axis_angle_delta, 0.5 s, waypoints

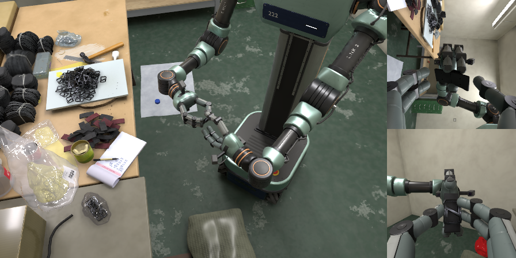R 535 -91 227, 35 93 8, 94 -35 1, 18, tips 0 -18 144, 12 17 145, -12 18 146. L 542 -72 223, -30 -95 0, 0 0 100, 68, tips 0 43 145, 12 -42 146, -12 -42 146. Camera 1045 251 985, -48 -37 -80, -57 82 -3

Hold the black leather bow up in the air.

right position: 0.0 0.2 -0.3; rotation: 0.85 -0.44 -0.30 19.9; gripper: 0.3; thumb: 0.0 1.4 -0.6; index: 0.0 -1.1 -0.4; middle: 0.0 -1.2 -0.4
left gripper: 6.9; thumb: 0.0 0.1 0.0; index: 0.0 -0.1 0.0; middle: 0.0 -0.1 0.0
